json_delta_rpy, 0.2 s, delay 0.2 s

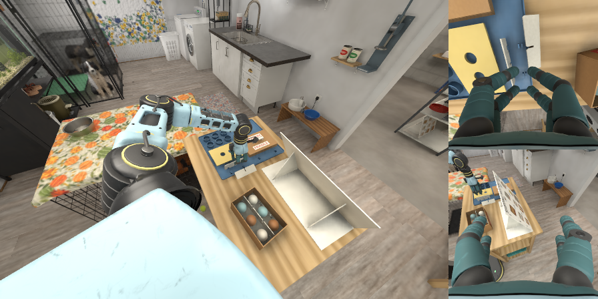R 477 -286 392, 47 73 -49, 84 -55 -2, 112, tips 19 -66 131, 19 66 131, -19 66 131, -19 -66 131. L 440 377 108, -1 0 -100, -34 -94 0, 12, tips 19 14 131, 19 -14 131, -19 -14 132, -19 14 131. Base. Head 52 49. Camera 102 61 706, 41 52 -75, 78 -62 0

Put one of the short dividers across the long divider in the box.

{"left": {"position": {"x": 2.2, "y": 6.6, "z": -2.4}, "rotation": {"roll": 0.1, "pitch": -0.1, "yaw": 1.4}}}
